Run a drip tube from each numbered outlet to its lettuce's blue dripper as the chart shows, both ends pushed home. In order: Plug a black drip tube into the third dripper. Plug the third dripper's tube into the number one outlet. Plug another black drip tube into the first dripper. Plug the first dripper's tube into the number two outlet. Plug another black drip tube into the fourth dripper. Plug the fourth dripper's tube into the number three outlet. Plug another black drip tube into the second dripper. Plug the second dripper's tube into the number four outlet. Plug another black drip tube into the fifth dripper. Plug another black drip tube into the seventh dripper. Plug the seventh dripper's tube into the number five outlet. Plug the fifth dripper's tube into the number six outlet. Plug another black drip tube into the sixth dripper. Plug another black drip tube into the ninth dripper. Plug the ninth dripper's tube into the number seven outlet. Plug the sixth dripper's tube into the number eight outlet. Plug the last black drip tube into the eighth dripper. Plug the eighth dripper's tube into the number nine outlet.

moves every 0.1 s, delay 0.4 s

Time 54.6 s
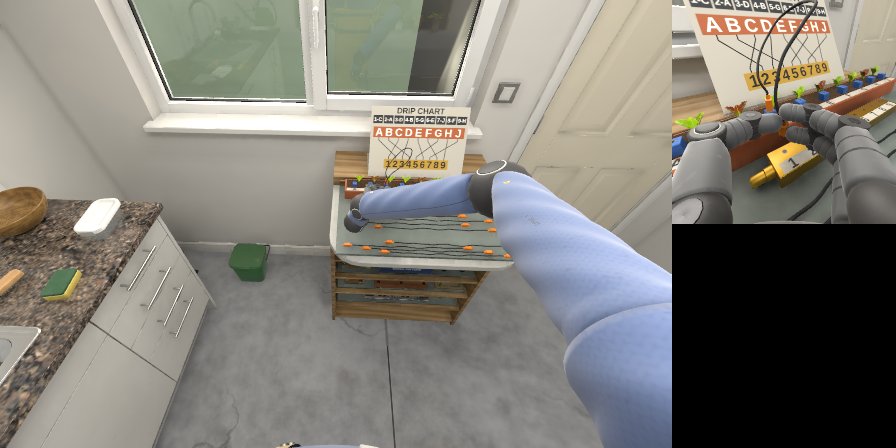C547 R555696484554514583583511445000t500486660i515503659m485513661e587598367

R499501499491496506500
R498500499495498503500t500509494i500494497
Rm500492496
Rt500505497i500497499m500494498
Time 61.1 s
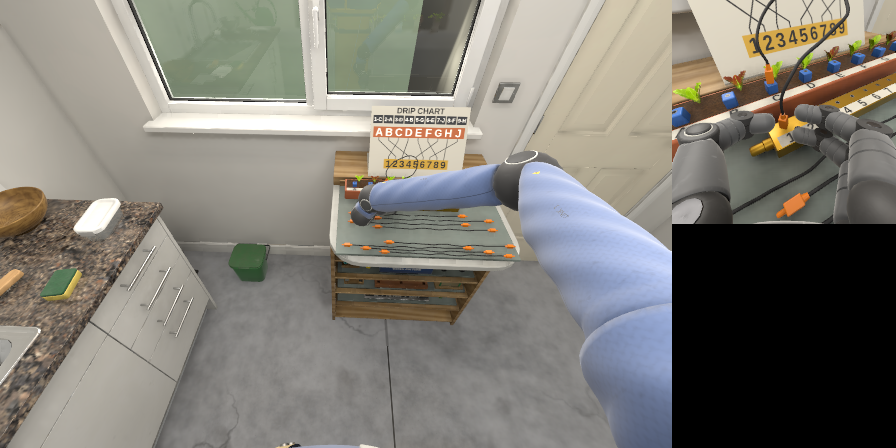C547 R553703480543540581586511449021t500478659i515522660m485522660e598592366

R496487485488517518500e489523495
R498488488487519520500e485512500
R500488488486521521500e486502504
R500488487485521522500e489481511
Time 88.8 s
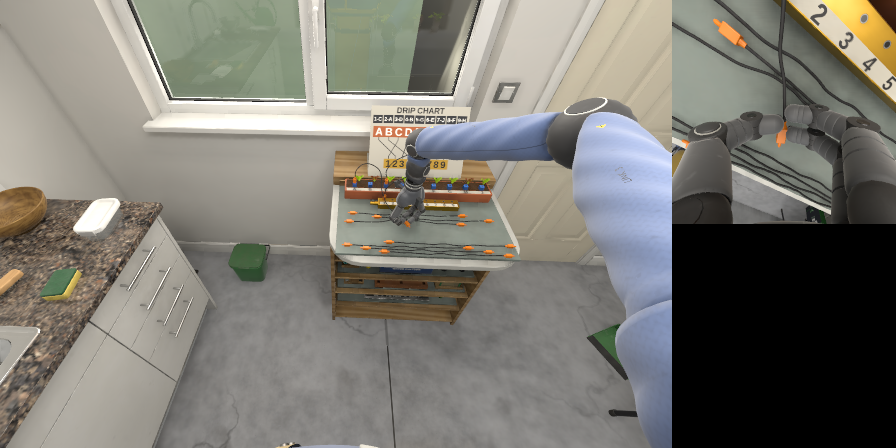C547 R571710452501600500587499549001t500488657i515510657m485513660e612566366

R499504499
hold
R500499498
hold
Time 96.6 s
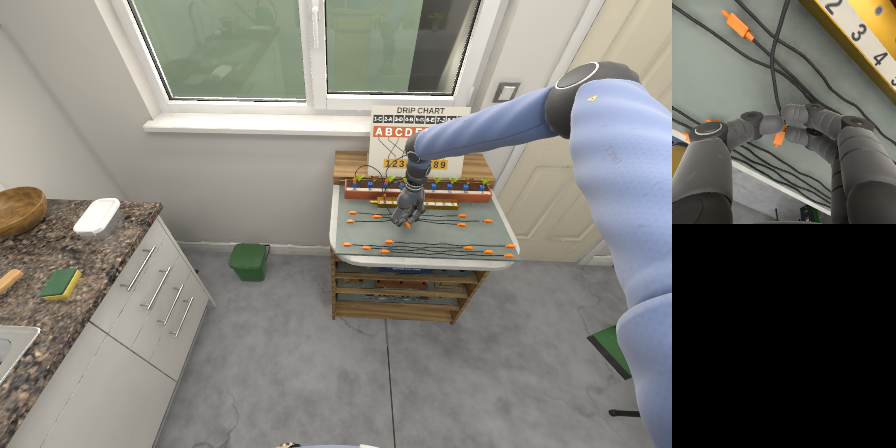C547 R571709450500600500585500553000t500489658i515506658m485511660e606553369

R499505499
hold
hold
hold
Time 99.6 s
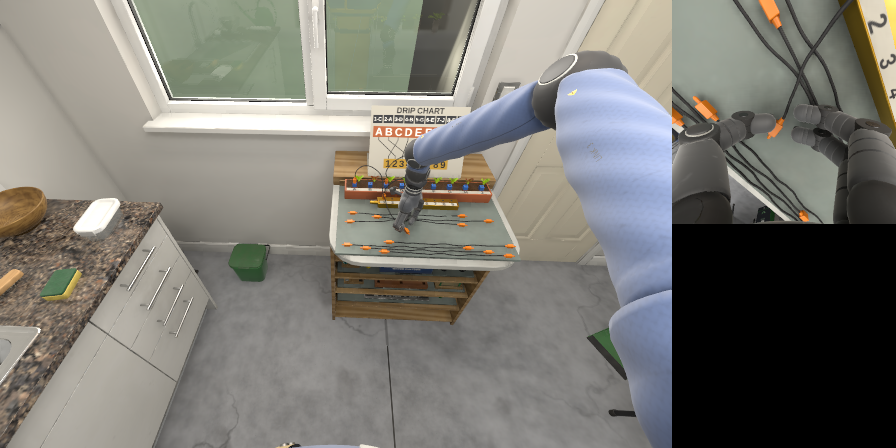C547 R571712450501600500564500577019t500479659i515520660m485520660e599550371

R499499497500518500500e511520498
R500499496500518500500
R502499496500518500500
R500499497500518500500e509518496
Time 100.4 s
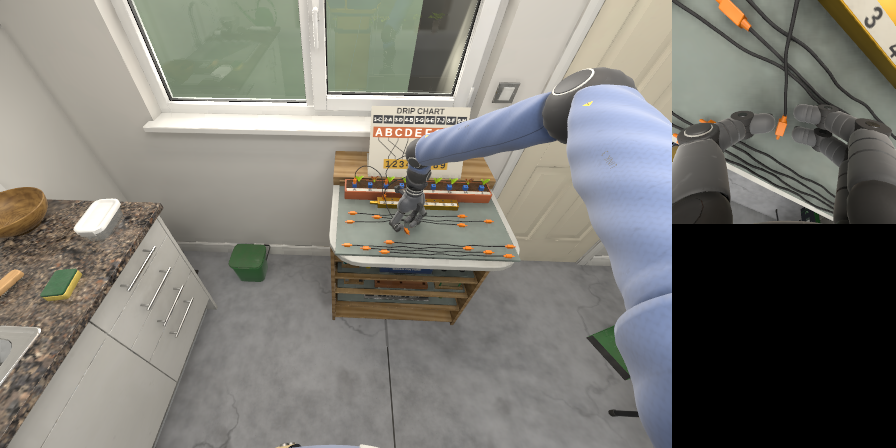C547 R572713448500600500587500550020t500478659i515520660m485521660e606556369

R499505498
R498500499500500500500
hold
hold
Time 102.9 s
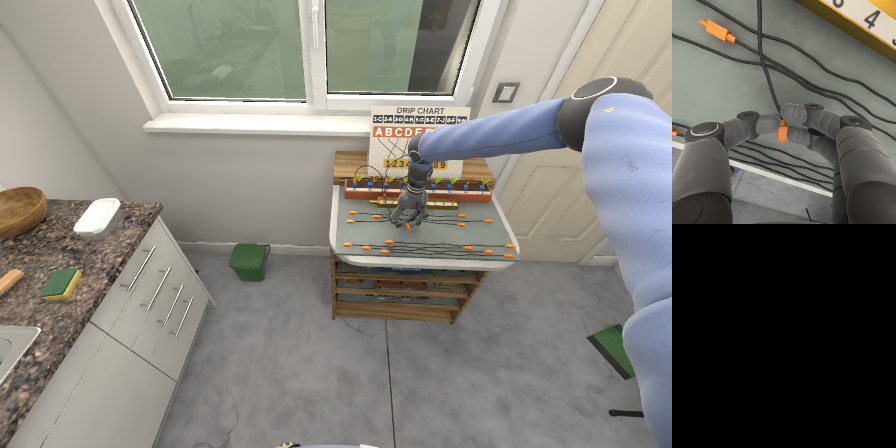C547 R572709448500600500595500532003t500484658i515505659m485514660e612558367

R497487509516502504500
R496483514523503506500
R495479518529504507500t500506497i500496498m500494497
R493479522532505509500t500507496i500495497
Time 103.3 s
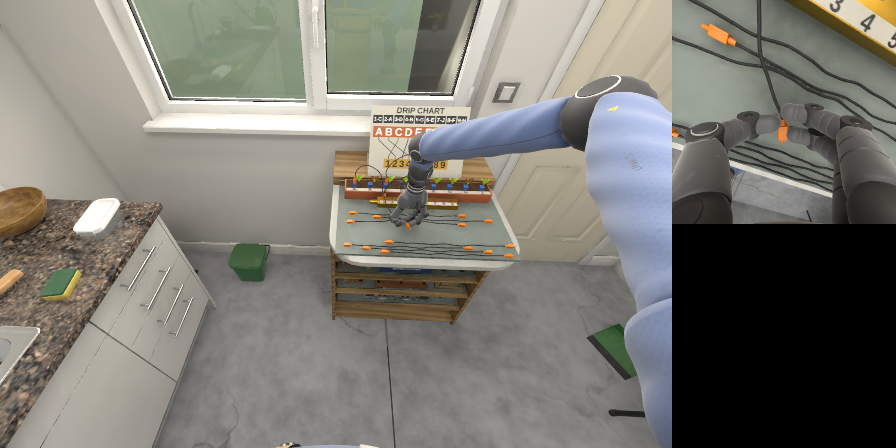C547 R572709448500600502595499531003t500484658i515505659m485514660e613557366

R492480523534505510500t500508496m500493497
R492482523535505509500t500509495i500494496m500492496
R494484521533505508500t500510495i500493496m500491496
R495488519530504508500
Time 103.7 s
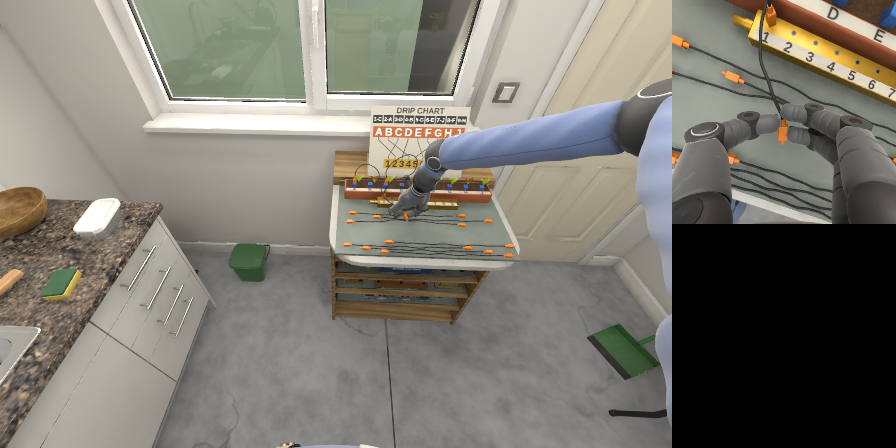C547 R570701457493592537596497526003t500485658i515505659m485514660e630555358

R495491518528504508500e500537495
R495493520527504507500e488540502
R495497521526503507500e477545508
R495504523522502506500e470548511
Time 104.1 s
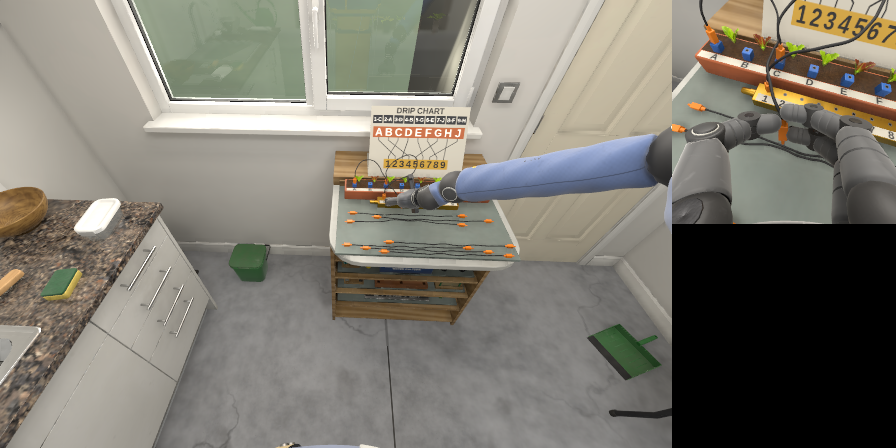C547 R566694468487565575598499518002t500485658i515505659m485514660e643564349

R495509524517502504500
R495512523510501502500
R496514519
R497510514
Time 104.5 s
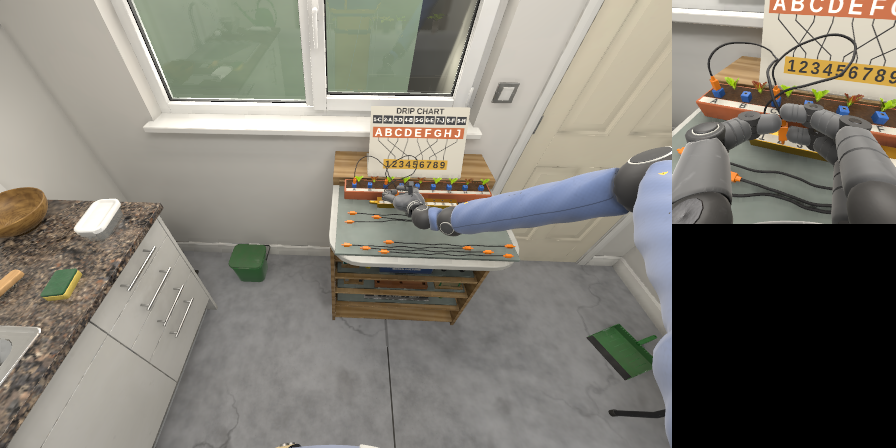C547 R564692478486533593599503514001t500485659i515505659m485514660e640579350

R498507507
R498501503
hold
hold
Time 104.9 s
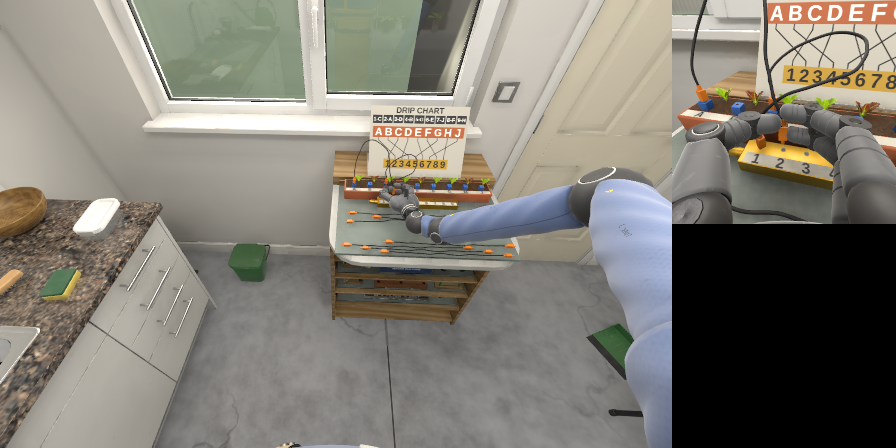C547 R563697487486522597599504513001t500485659i515505659m485514660e629591353

hold
hold
hold
hold
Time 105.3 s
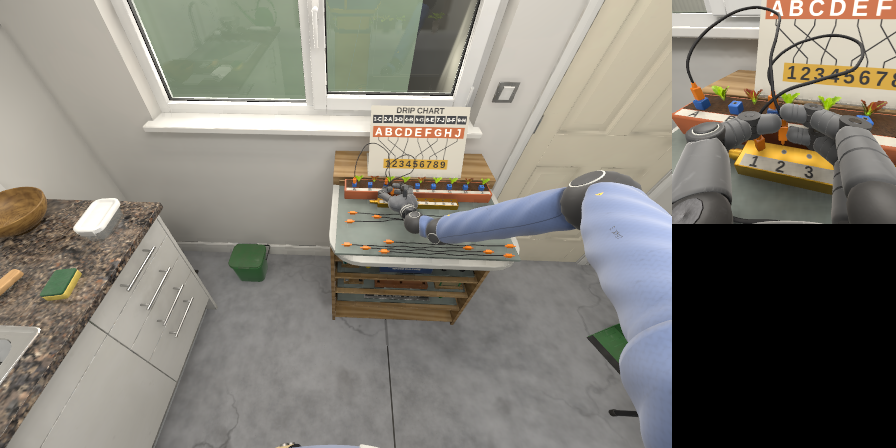C547 R562698489486522597599504513001t500485659i515505659m485514660e627594354

hold
hold
hold
R500503496503499496500t500514491i500490494m500487494
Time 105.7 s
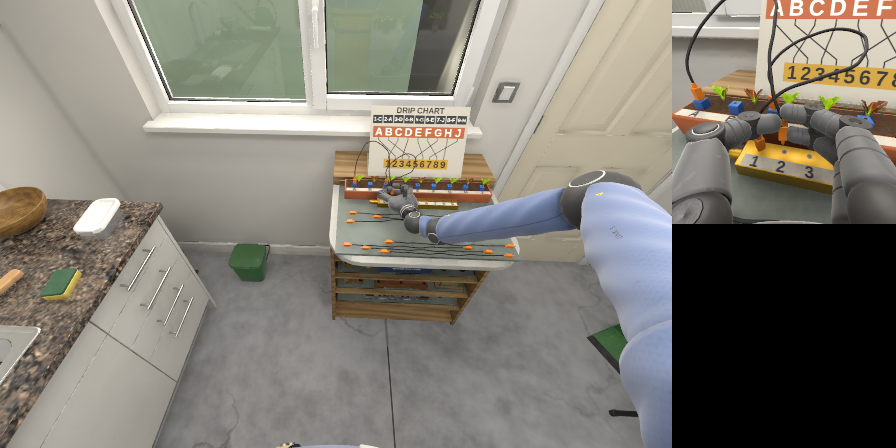C547 R562698489486522597599504513001t500485659i515505659m485514660e627594354

R500507494505498493500t500516490i500488493m500486493
R499509496504498494500m500486493
R499506500502499497500t500516490m500485493
R499504500i500488493
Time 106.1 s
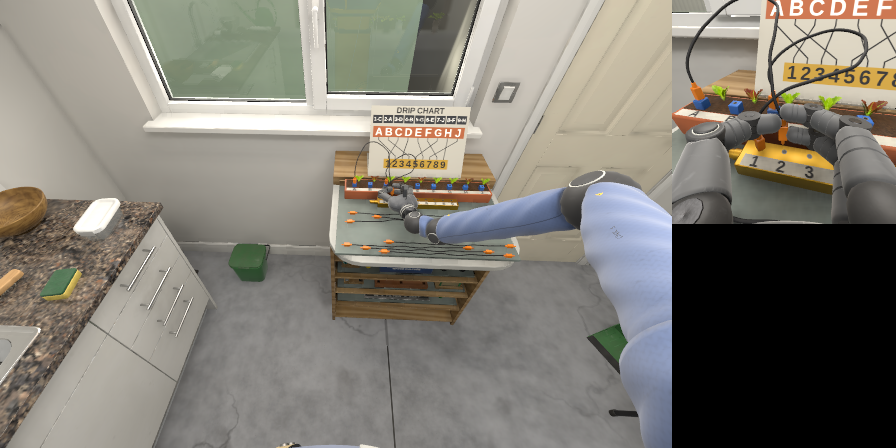C547 R562698489486521597599504513001t500485659i515504659m485514660e627594354

R498502499t500517489
R499501499
hold
hold
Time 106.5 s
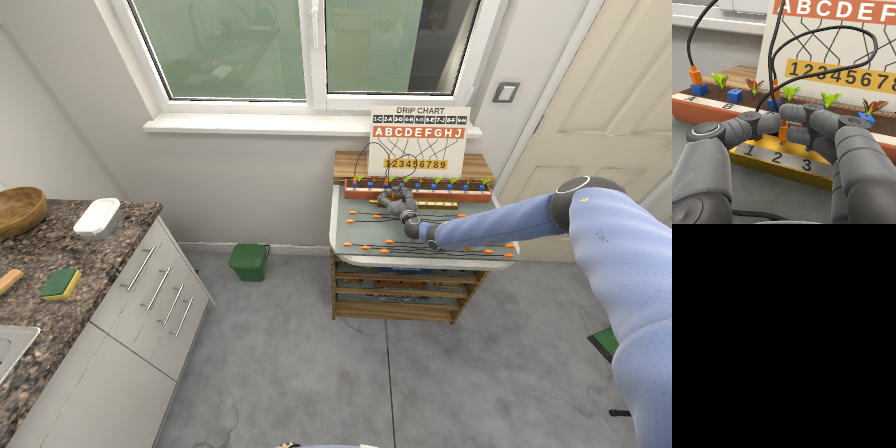C547 R562702488485518597599496516000t500486659i515504659m485513660e624597354

hold
hold
Rt500516490i500489493m500486493
Rt500513492i500491495m500489494
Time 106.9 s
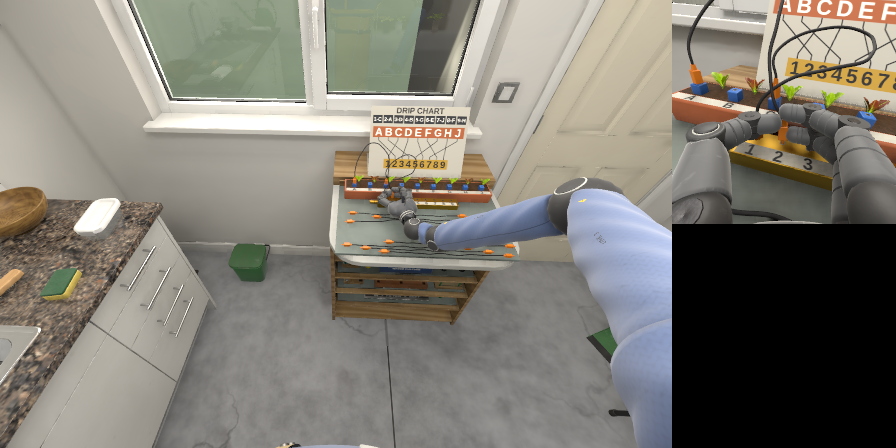C547 R562702489485518597599496516000t500486659i515503659m485513660e623598355

R500500498t500511494i500493496m500490495
R502501496t500510495i500494497m500491496
R502501496t500509495i500495497m500492496
R502501496t500508496m500493497
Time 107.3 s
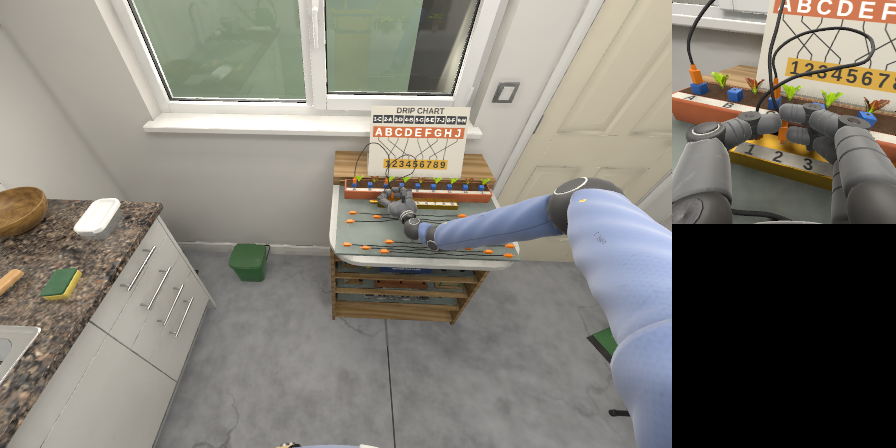C547 R562702489485518597599496516000t500486659i515503659m485513660e623598355

Ri500495498
R501501497t500507496
Ri500496498m500494497
hold
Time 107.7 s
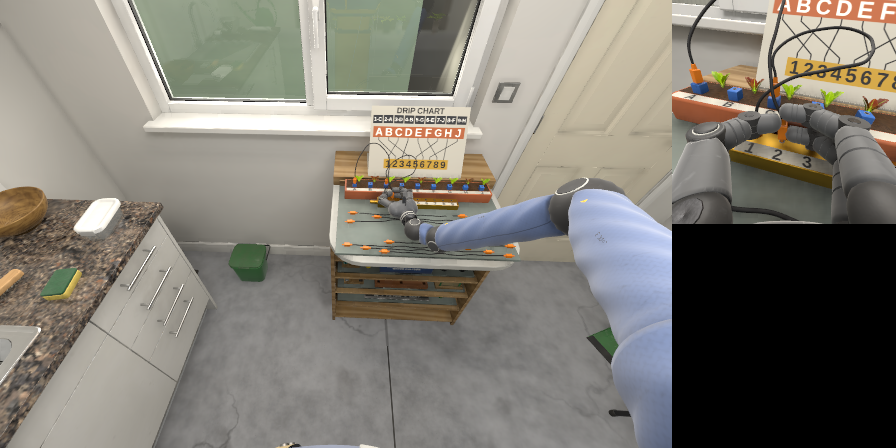C547 R563703488485518597599496516001t500485659i515504660m485513661e624598354

Rt500509495i500494497m500492496
R500500498501500500500t500516490i500489493m500487492
R500500498502500501500t500523484i500483488m500481488
R500502498t500524483i500483488m500480488
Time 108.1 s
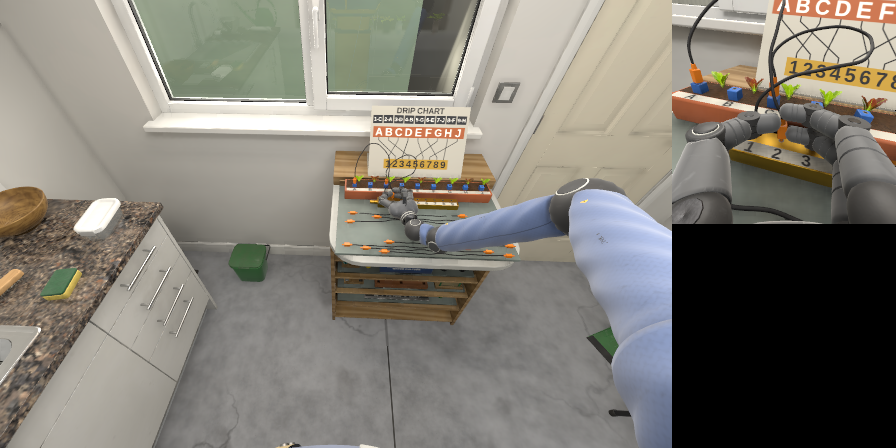C547 R563703488485518597599496516002t500485660i515504660m485513661e624598354

R501504498
R501508498
R501511498
R501513498
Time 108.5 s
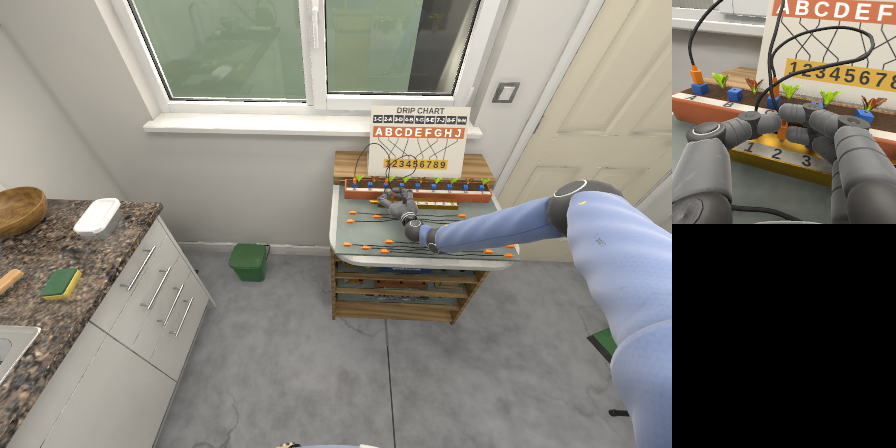C547 R563703488485516598599497516000t500486659i515503659m485513661e623599354

R501514498
R501512498
R501509497
R501504497
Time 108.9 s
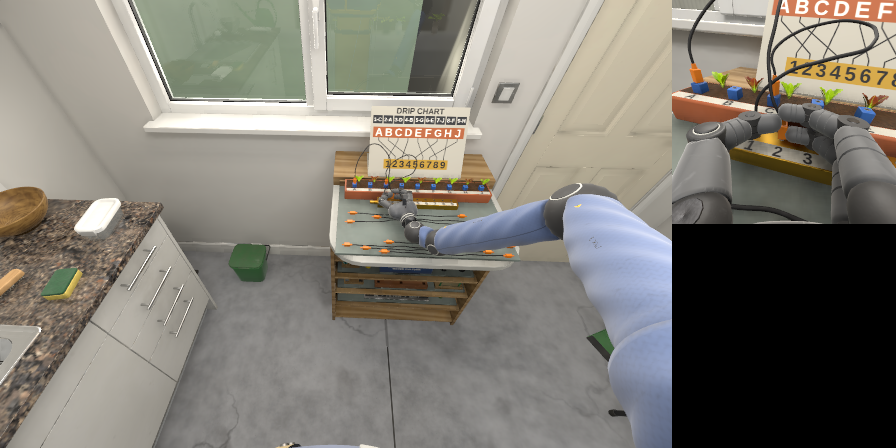C547 R563704488485515598599498516000t500486659i515503659m485513661e623601355

R500499497
R500498497
hold
R500498498
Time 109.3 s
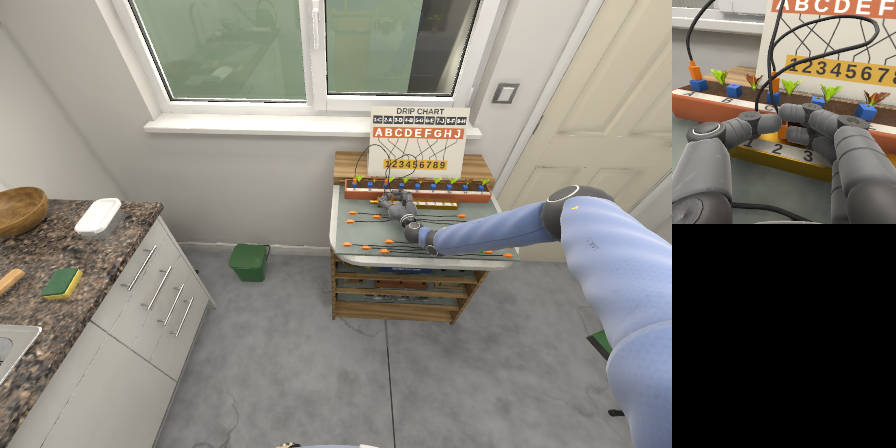C547 R563705489485516598599498516000t500486659i515503659m485513661e622602355

hold
hold
R500498496t500522485i500485491m500481489
R499498494500501499500t500521486m500482490
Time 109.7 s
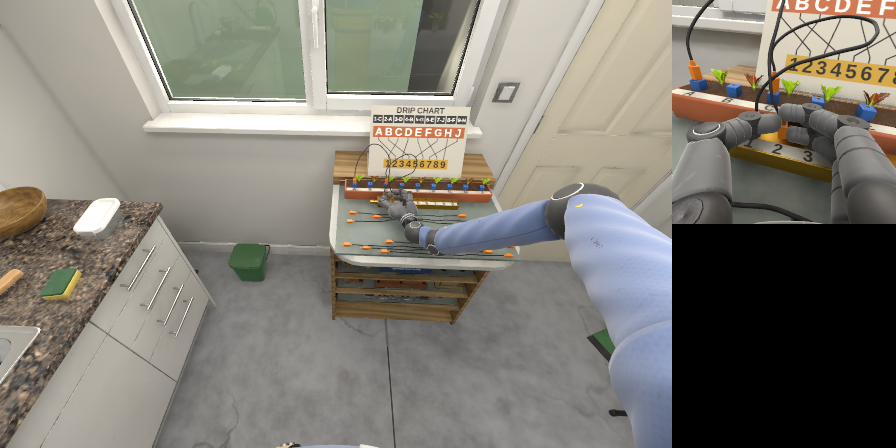C547 R563704487485516598599497516000t500486659i515503659m485513661e623601353

R499498492500502499500
R499499489500502500500t500520486i500485491
R499499488500502500500e499502500
R498499487500502499500e498500501
R497499488500502499500t500521485e497501501
R497500489e498502500
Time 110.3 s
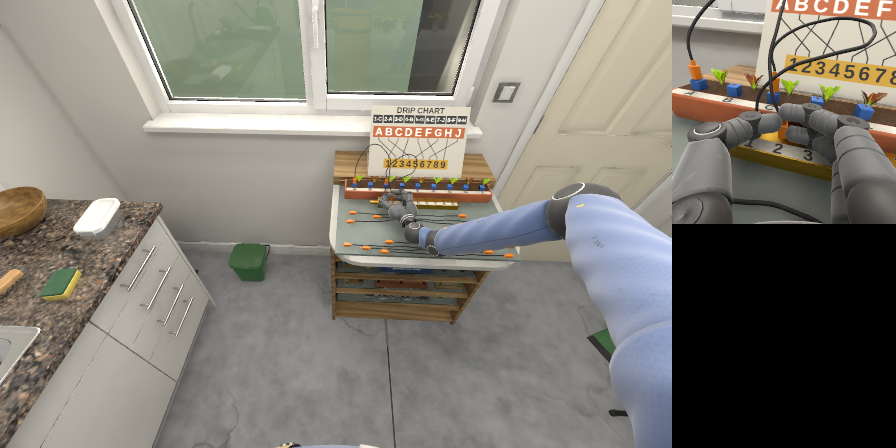C547 R563704486486516598599497514000t500486660i515503660m485513661e623601353

R498500491500501500500m500482489
hold
hold
hold
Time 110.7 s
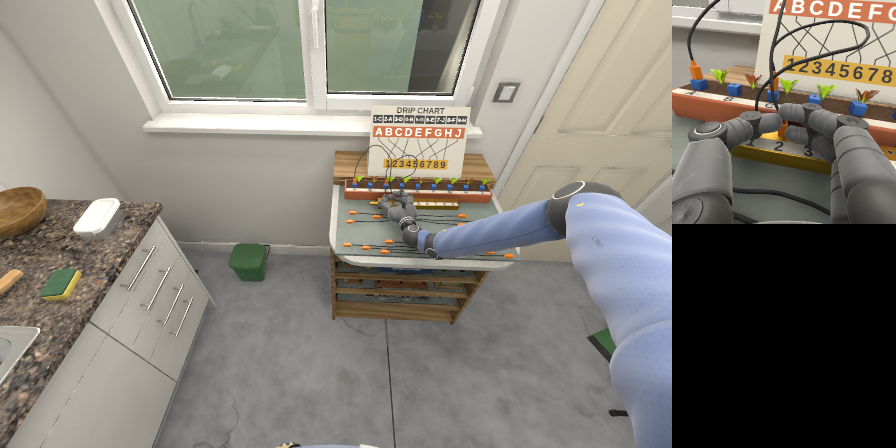C547 R563704483489516598599497511000t500486661i515503660m485512662e623600353

hold
hold
hold
hold
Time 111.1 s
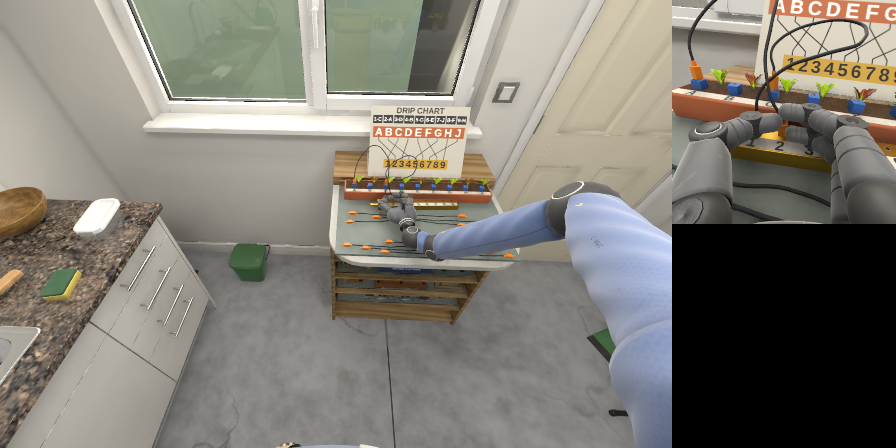C547 R563704482490515598599497510000t500486661i515503661m485512662e623600353

hold
hold
hold
hold
Rt500518487i500489492m500485491
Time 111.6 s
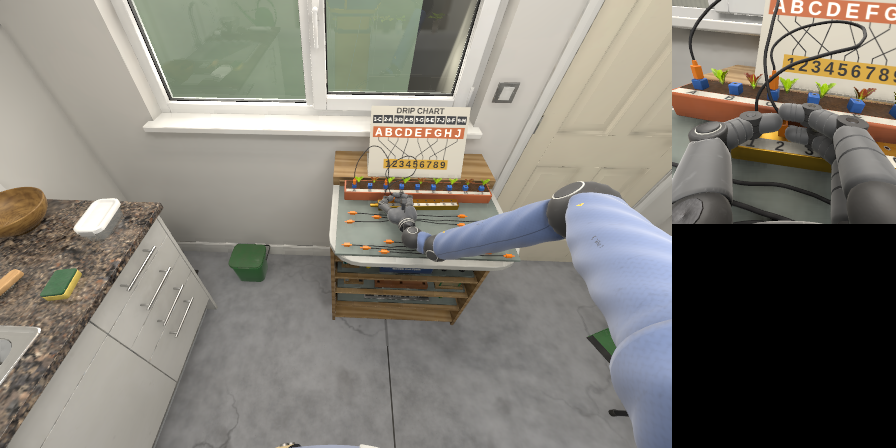C547 R563705482490516598599497511000t500486661i515503661m485512662e623600354

Rt500507493i500501496m500495495
Rt500495497i500514499m500505498
Rt500491498i500517500m500509499
Rt500490499i500516500m500510500
R499498499t500494500i500508500m500506500
Rt500499500i500502500m500501500
hold
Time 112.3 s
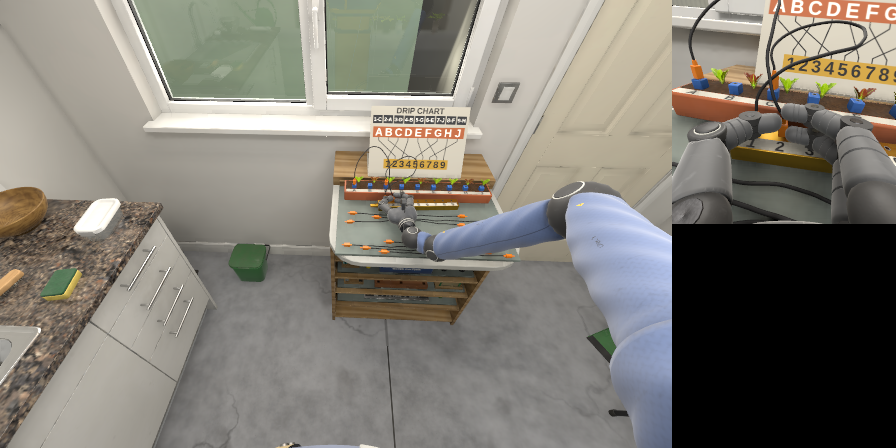C547 R563705482490516598599497510003t500485659i515508659m485513660e623600354

R499497498500501500500
R499495495500502500500e498498502
R499491492500505500500e497493504
R498486488499509500500e498490505
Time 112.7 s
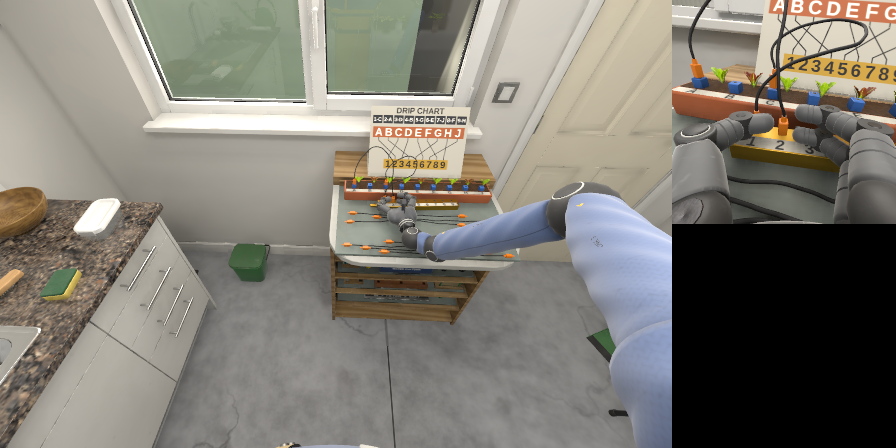C547 R563705482490516598599497510023t500477658i515522660m485522660e623600354

R497479485499513500500e499487505
R496473482499516501500e502487503
R491471480497514506500e510490498
R486472478495510512500e520492491
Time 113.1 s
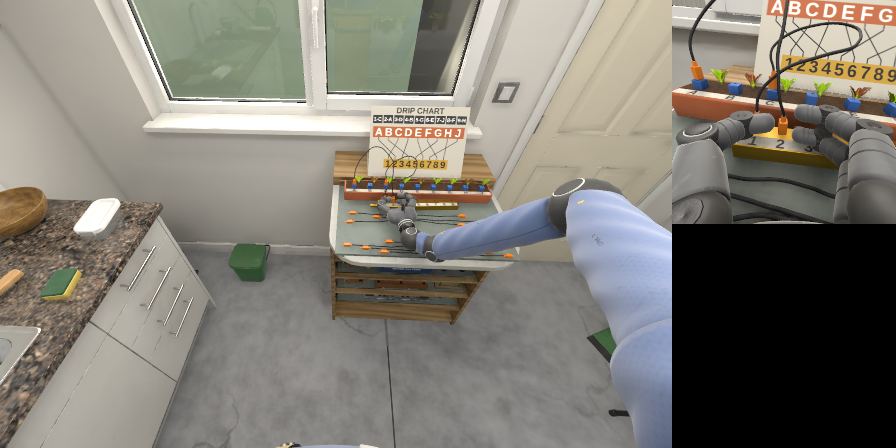C547 R563703480494516599600497507021t500477659i515521660m485521660e623598354

R480479475491504518500e531492484
R474487473487499523500e543502472
R472491473484497526500e546513465
R474494474483498525500e539521464
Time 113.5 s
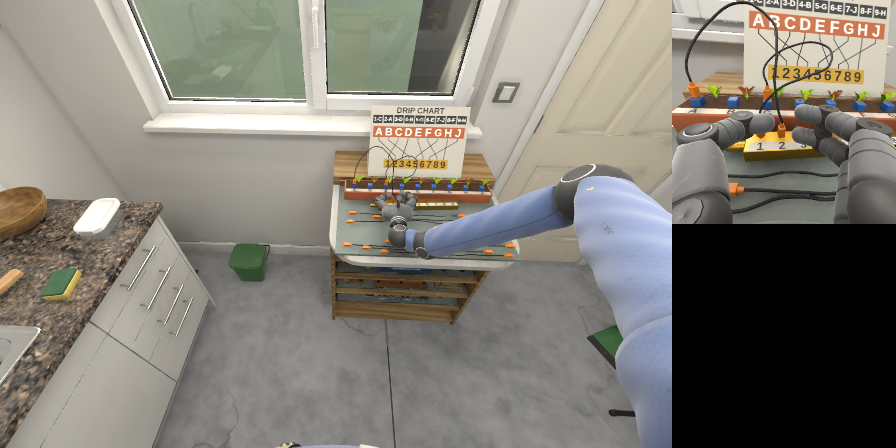C547 R562694473512519597599501487021t500477659i515521660m485521660e625591356

R476494477482500523500
R478496480482503519500
R479497481481505517500
R479499482481507516500
